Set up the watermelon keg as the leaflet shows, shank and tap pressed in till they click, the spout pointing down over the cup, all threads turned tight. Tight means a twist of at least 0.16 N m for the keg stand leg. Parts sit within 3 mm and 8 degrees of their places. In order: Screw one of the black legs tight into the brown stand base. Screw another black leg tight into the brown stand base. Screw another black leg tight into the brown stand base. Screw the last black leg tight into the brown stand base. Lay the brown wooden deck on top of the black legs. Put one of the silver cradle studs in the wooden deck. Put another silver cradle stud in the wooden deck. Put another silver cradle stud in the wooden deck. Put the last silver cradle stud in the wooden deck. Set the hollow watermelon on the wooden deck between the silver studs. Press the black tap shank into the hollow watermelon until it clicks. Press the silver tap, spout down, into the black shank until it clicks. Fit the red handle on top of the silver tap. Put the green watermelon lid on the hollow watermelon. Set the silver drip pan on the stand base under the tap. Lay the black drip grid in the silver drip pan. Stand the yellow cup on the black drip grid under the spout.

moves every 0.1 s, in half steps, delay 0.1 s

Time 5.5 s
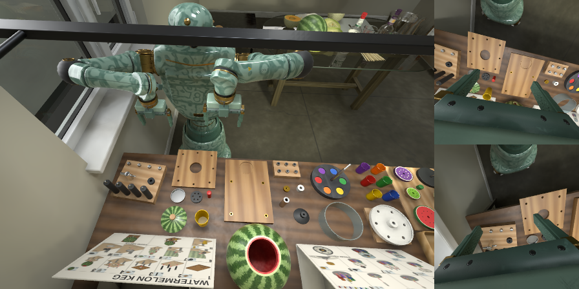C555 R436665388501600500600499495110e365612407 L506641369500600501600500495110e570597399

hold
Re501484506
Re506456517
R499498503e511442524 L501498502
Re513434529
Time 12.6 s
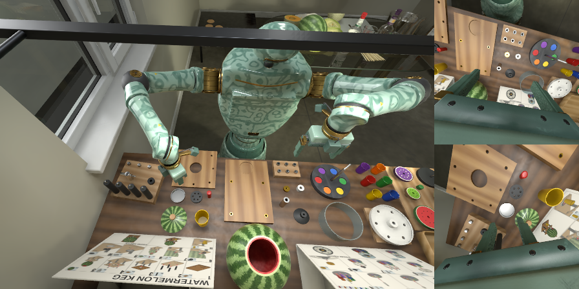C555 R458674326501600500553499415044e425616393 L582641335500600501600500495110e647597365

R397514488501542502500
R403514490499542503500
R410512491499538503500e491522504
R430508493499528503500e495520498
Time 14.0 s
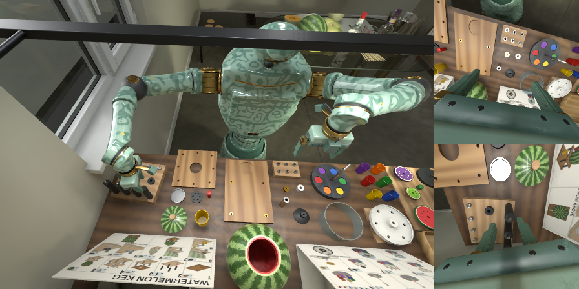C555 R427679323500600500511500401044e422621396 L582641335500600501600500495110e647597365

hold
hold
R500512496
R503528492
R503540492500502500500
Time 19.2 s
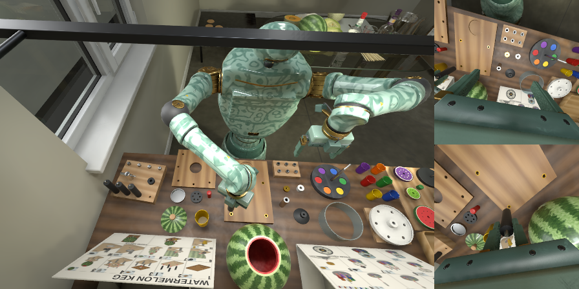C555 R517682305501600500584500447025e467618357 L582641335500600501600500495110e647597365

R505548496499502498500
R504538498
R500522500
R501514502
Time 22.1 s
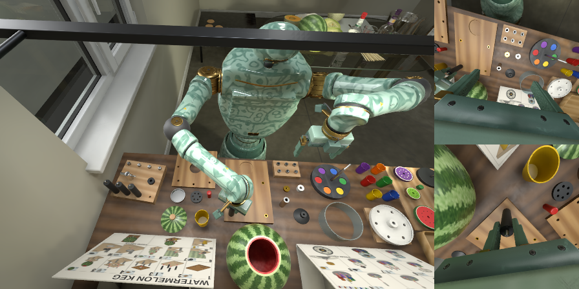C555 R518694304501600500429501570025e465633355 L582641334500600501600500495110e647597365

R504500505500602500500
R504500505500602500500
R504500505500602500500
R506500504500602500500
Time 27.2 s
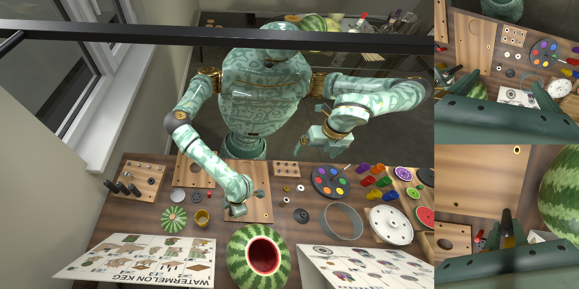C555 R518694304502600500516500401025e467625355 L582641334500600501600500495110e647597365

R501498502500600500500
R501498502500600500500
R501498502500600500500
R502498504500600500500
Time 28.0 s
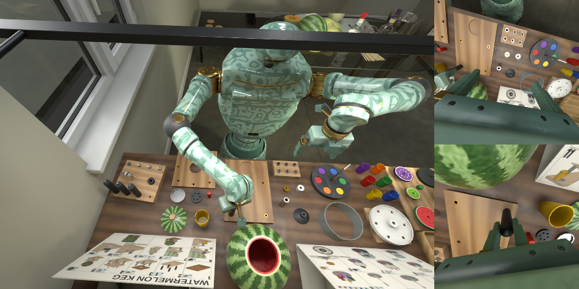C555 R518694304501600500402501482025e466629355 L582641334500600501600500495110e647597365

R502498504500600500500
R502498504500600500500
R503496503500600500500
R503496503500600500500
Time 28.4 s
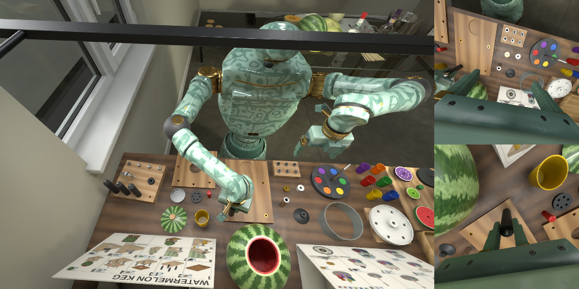C555 R518694304501600500417501556025e466631355 L582641334500600501600500495110e647597365

R503496503500600500500
R503496503500600500500e496520502
R502496504500600500500
R502496504500600500500
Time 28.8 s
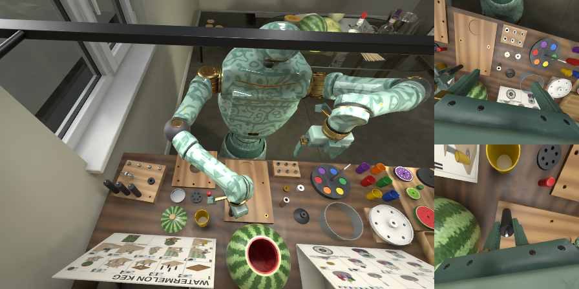C555 R518694304501600500471500596025e465634355 L582641334500600501600500495110e647597365

R503496503500600500500
R503496503500600500500
R502496504500600500500
R502496504500600500500
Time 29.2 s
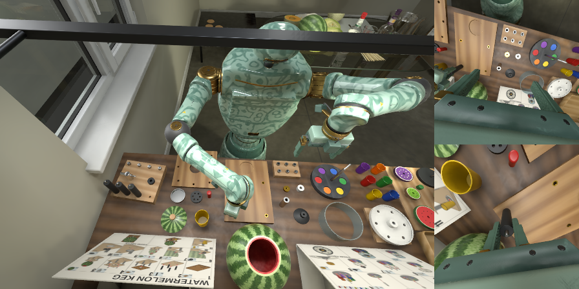C555 R518694304501600501554499584025e465638355 L582641334500600501600500495110e647597365

R502496504500598500500
R503496501500566500500
R503496501500526500500
hold
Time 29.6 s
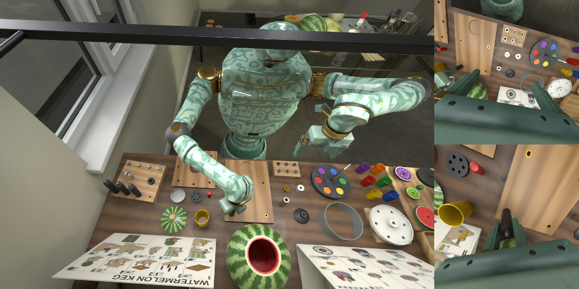C555 R518694304502600501588498548025e465641355 L582641335500600501600500495110e647597365

hold
R502496504498498501510
hold
R501496502500500500500
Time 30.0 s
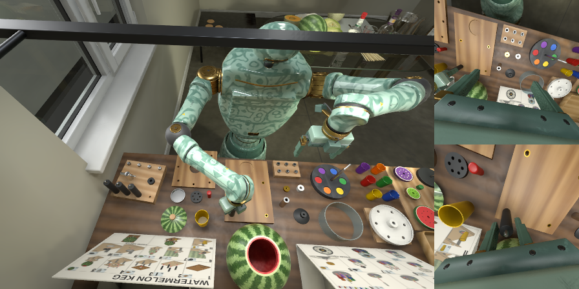C555 R518694304501600500587499549035e465641355 L582641335500600501600500495110e647597365

hold
R498500501500498500500
R498500501500464500500
R498498501500424500500
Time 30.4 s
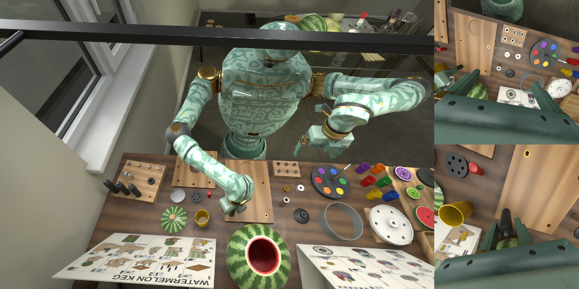C555 R518694304502600501581498558035e465640355 L582641335500600501600500495110e647597365

R500498500500404500500
R501500502500400500500
R501498502500400500500
R499498503500400500500
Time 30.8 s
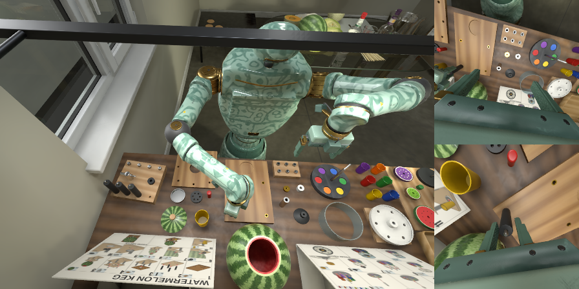C555 R518694304502600501520499598035e465637355 L582641335500600501600500495110e647597365

R498498501500400500500
R500500500500400500500
R500498500500400500500
R501498502500400500500
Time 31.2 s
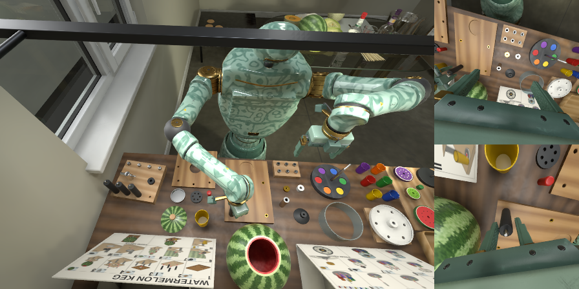C555 R518694304501600501445500584035e466633355 L582641335500600501600500495110e647597365

R501498502500400500500
R500498500499400498500
R498500501500400500500
R499498503500398500500
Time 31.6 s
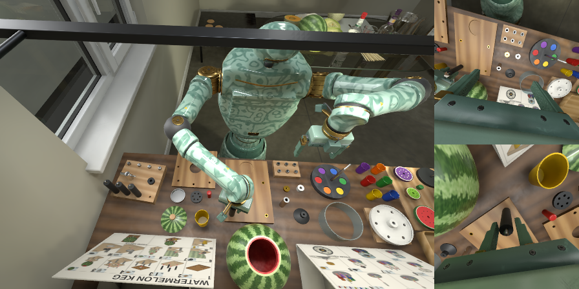C555 R518694304502600501405501531035e466631355 L582641335500600501600500495110e647597365

R501498502500398500500
R501498502500400500500
R500498500499400498500
R498498501499400498500
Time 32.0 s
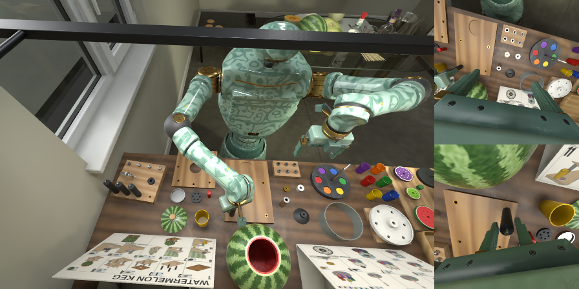C555 R518694304501600500415501447035e466628355 L582641335500600501600500495110e647597365

R498500501500400500500
R501500502500400500500
R500498500500400500500
R500498500500400500500
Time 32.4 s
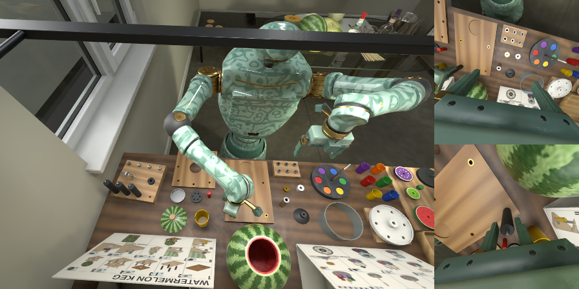C555 R518694304501600500477501403035e467626355 L582641335500600501600500495110e647597365

R499498503500400500500
R499498503500402500500
R500498500500434500500
R500498500500476500500
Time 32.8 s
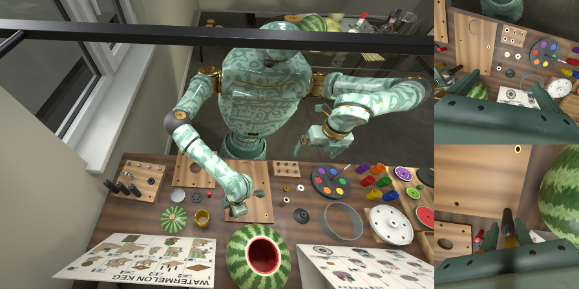C555 R518694304501600500542500409035e467625355 L582641335500600501600500495110e647597365

hold
R501500502500500500479
hold
hold
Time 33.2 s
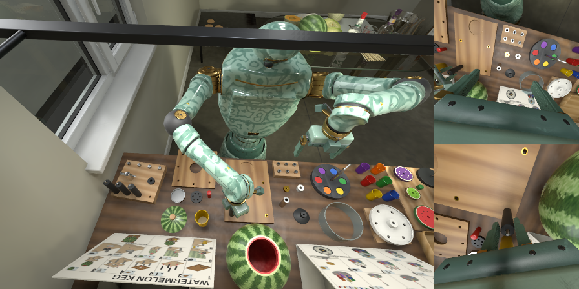C555 R518694304501600500544499410025e467625355 L582641335500600501600500495110e647597365

hold
R499498503500504500500
R499498503500536500500
R501498502500576500500
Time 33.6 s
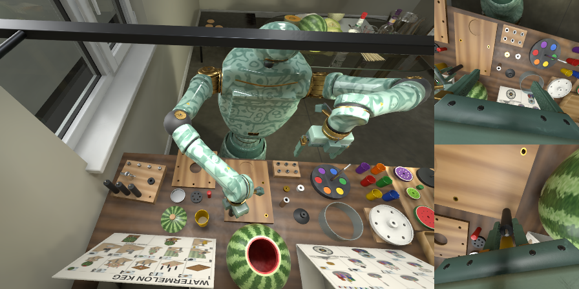C555 R518694304501600500533500406025e467625355 L582641334500600501600500495110e647597365

R501498502500596500500
R501498502500600500500
R501498502500600500500
R501498502500600500500
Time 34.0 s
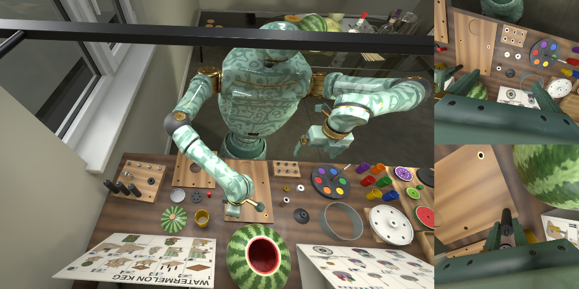C555 R518694304501600500459501409025e467627355 L582641334500600501600500495110e647597365

R501498502500600500500
R501498502500602500500
R501498502500602500500
R501498502500600500500
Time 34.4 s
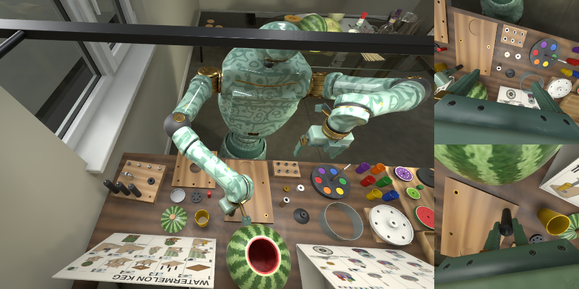C555 R518694304501600500407501464025e466628355 L582641334500600501600500495110e647597365

R501498502500600500500
R501498502500600500500
R502498504500600500500
R502498504500600500500
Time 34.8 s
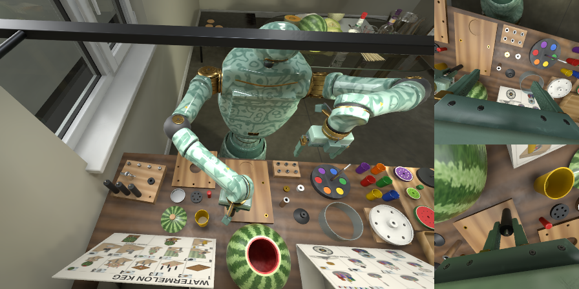C555 R518694304501600500405501530025e466630355 L582641334500600501600500495110e647597365

R501498502500600500500
R501498502500602500500
R501498502500602500500
R502498504500600500500
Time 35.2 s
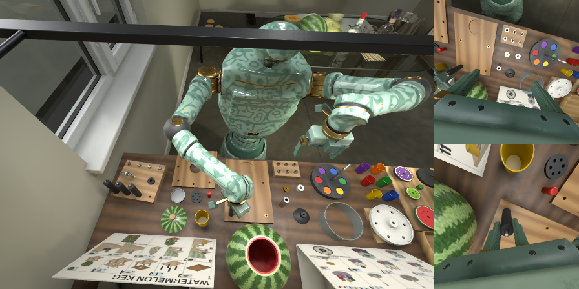C555 R518694304501600500462500592025e465633355 L582641335500600501600500495110e647597365

R503498501500600500500
R503498501500600500500e500520500
R502496504500600500500
R501496502500600500500
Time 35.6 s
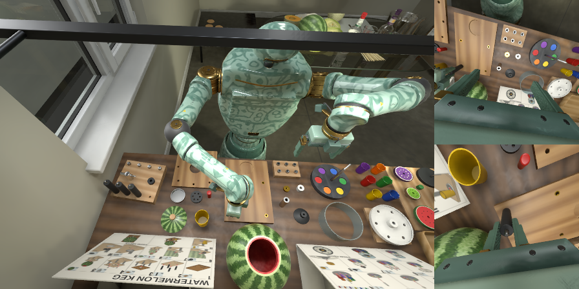C555 R518694304502600500537499593025e465637355 L582641334500600501600500495110e647597365

R503496501500600500500
R503496501500598500500
R501496502500566500500
R502496504500526500500
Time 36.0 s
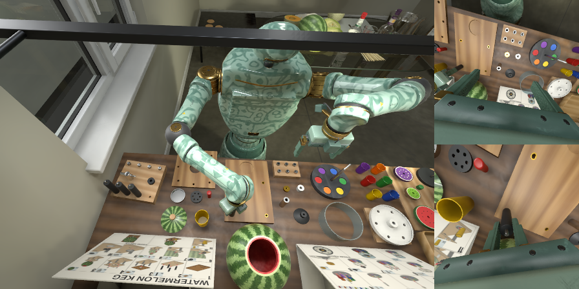C555 R518694304502600501587498550025e465640355 L582641334500600501600500495110e647597365

hold
hold
R502496504500498500510
hold
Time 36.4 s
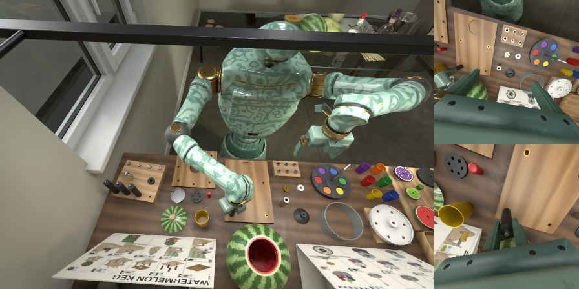C555 R518694304502600500588498548035e465640355 L582641334500600501600500495110e647597365

R499498503500496500500
R498500501500462500500
R498500501500420500500
R500498500500398500500
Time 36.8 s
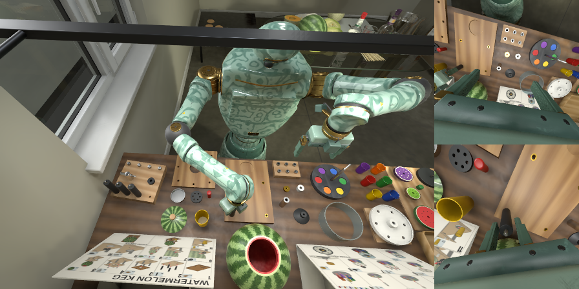C555 R518694304502600501569498572035e465639355 L582641334500600501600500495110e647597365

R500498500500392500500
R499500503500392500500
R499498503500394500500
R501498502500394500500
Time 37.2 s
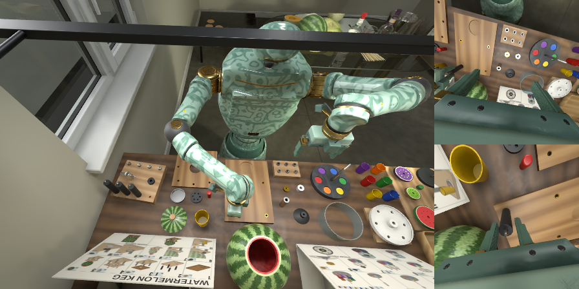C555 R518694304502600501493499600035e465635355 L582641335500600501600500495110e647597365

R500498500500392500500
R500500500500392500500
R501498502500394500500
R501498502498392501500
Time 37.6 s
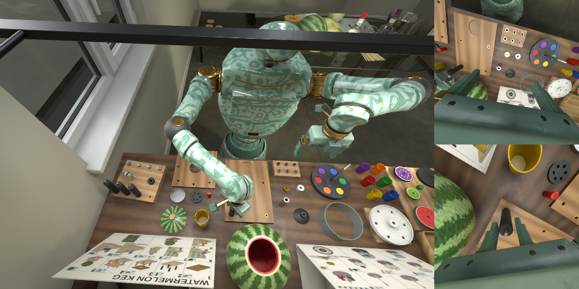C555 R518694304501600501422501563035e466632355 L582641335500600501600500495110e647597365

R499498503500392500500
R498498501500394500500
R500498500499394498500
R500500500500392500500
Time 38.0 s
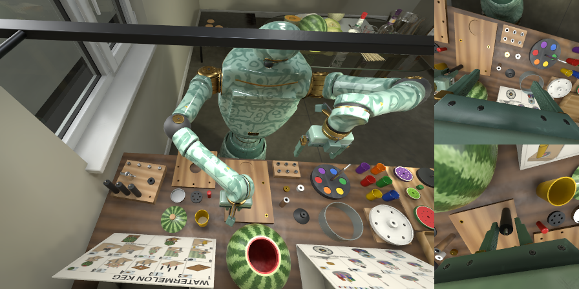C555 R518694304501600500401501485035e466629355 L582641335500600501600500495110e647597365

R498498501500392500500
R499498503500392500500
R501498502500394500500
R500498500500394500500
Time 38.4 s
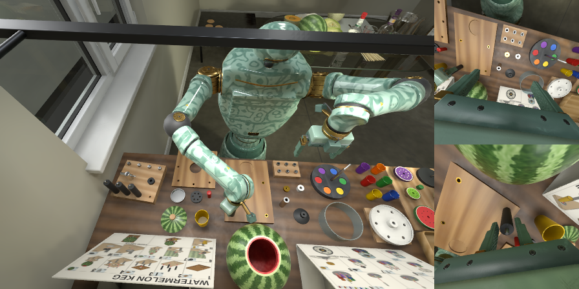C555 R518694305501600500444501417035e467627355 L582641335500600501600500495110e647597365

R500498500502392499500
R498500501502392499500
R501500502500394500500
R501498502499394498500
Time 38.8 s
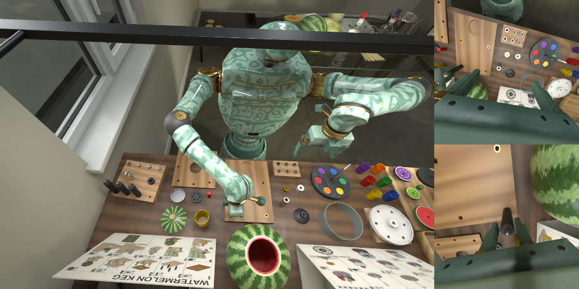C555 R518694304501600500524500403035e467625355 L582641335500600501600500495110e647597365

R501498502500396500500
R498498501500430500500
R500498500500472500500
hold
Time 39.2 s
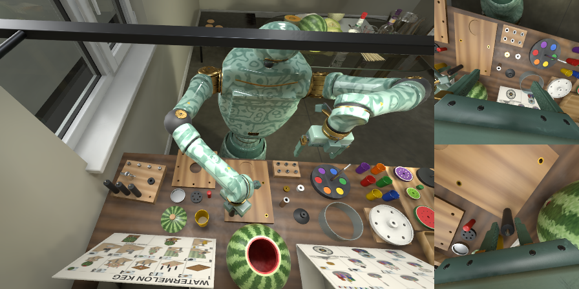C555 R518694304501600500569499428035e468624356 L582641335500600501600500495110e647597365

R501500502500500500479
hold
hold
hold
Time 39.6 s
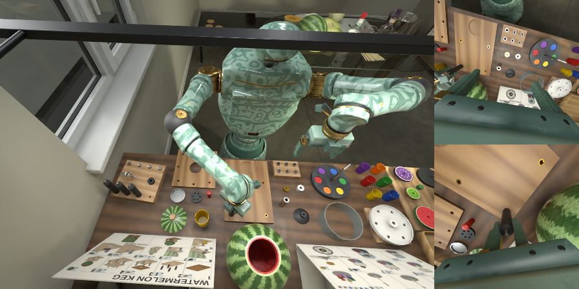C555 R518694304502600500569499428025e468624355 L582641335500600501600500495110e647597365

R499500503500504500500
R499500503500536500500
R499500503500576500500
R499498503500596500500
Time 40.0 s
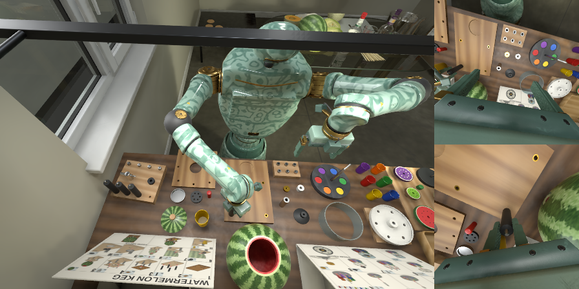C555 R518694304502600500546499411025e467625355 L582641335500600501600500495110e647597365

R499498503500600500500
R499498503500600500500
R499498503500602500500
R499498503500602500500
